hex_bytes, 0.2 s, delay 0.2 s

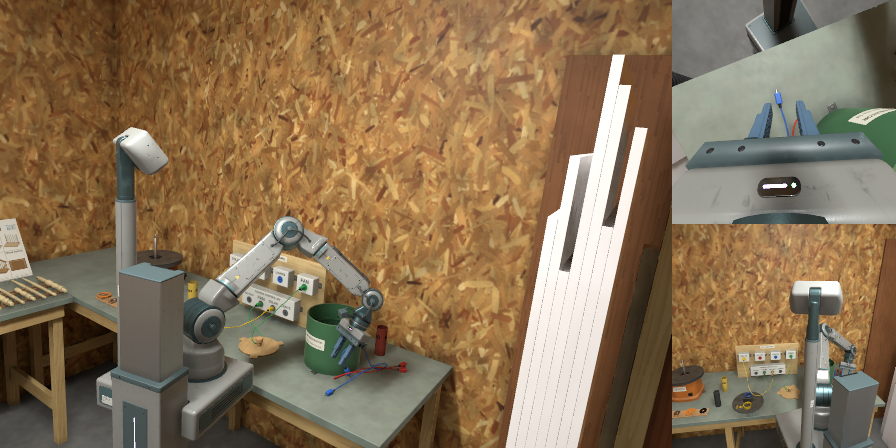R 73 765 1434, -43 89 -17, -60 -14 79, 34. Base. Camera 892, 2 22 98, 100 -8 0

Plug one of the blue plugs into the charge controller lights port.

7C67DE848800800800B18800800800
